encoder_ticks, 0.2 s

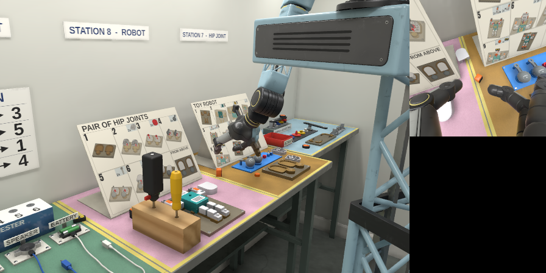R joints 26 73 19 122 -6 -49 69, 668 -3 122, 65 13 -75, 6 -99 -11, 52, tips 0 -45 172, 30 123 158, 0 30 160, -30 125 157. Torso joints 820. Camera -384 599 510, 87 -42 -27, -43 -90 1
2342,2884,2269,3436,1974,1486,2828,52,0,-45,172,30,123,158,0,30,160,-30,125,157,820

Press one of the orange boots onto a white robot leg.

2284,2859,2261,3408,2139,1545,2828,40,0,-34,158,30,125,157,0,28,160,-30,125,156,820
